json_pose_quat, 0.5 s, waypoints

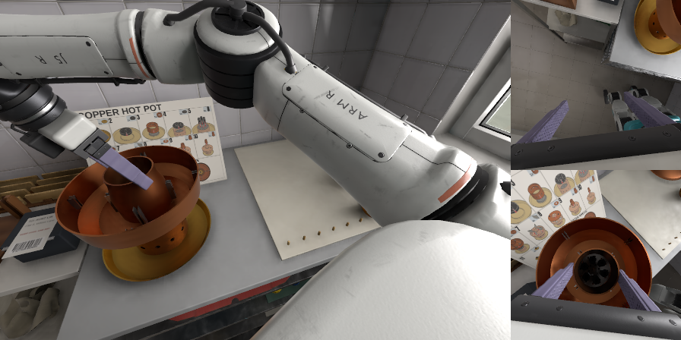R 554 -46 1092, 12 -33 -94, -94 -35 0, 98. L 332 290 1129, 0 0 -100, 0 -100 0, 128. Base. Head -40 40. Camera 137 -54 1368, 59 -49 -64, -64 -77 0
{"right": {"position": [0.554, -0.046, 1.092], "rotation": [0.103, 0.807, -0.563, 0.148], "gripper": 0.098}, "left": {"position": [0.332, 0.290, 1.129], "rotation": [0.000, 1.000, 0.000, 0.000], "gripper": 0.128}, "base": [0.000, 0.000, 0.000], "head": [-0.690, 0.697]}

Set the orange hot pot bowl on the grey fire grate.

{"right": {"position": [0.553, -0.045, 1.056], "rotation": [0.105, 0.806, -0.563, 0.149], "gripper": 0.088}, "left": {"position": [0.331, 0.290, 1.129]}}
